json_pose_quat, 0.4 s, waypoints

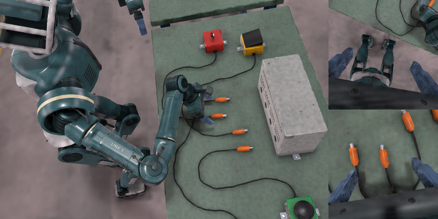R 506 -215 884, 48 -14 -87, -26 -97 1, 103. L 353 -4 1227, 0 0 -100, 0 -100 0, 110. Base. Camera 345 -785 1945, 0 51 -86, 95 -26 -16
{"right": {"position": [0.506, -0.215, 0.884], "rotation": [0.041, 0.958, -0.125, 0.253], "gripper": 0.103}, "left": {"position": [0.353, -0.004, 1.227], "rotation": [0.001, 1.000, 0.001, 0.000], "gripper": 0.110}, "base": [0.000, 0.000, 0.000]}

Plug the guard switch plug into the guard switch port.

{"right": {"position": [0.518, -0.220, 0.865], "rotation": [0.040, 0.958, -0.125, 0.253], "gripper": 0.050}}
